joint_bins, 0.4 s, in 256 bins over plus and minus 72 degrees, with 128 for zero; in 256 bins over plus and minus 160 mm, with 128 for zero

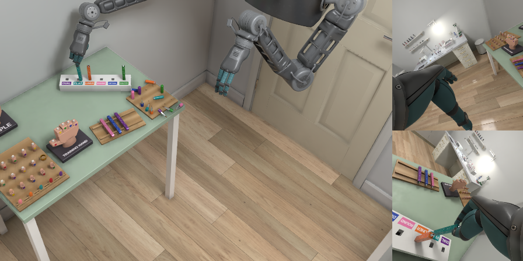R joints 5 51 11 65 75 -53 -66, 513 -661 917, 16 -23 -96, 90 43 5, 1, tips 15 35 124, 16 57 125, 6 45 63, -10 42 56. L joints 25 -9 -37 120 -16 -115 29, 459 -3 1138, 0 0 -100, -100 0 0, 96, tips 15 12 123, 21 -106 124, 4 -106 125, -13 -107 122. Torso joints 466. Base. Camera 1614 468 2301, -58 -29 -76, -51 85 7

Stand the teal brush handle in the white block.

128 128 132 120 137 125 106 0 128 128 128 128 128 128 128 128 128 128 128 128 128 128 128 128 128 128 128 255 128 128 128 128 128 128 128 128 128 128 128 128 128 128 128 128
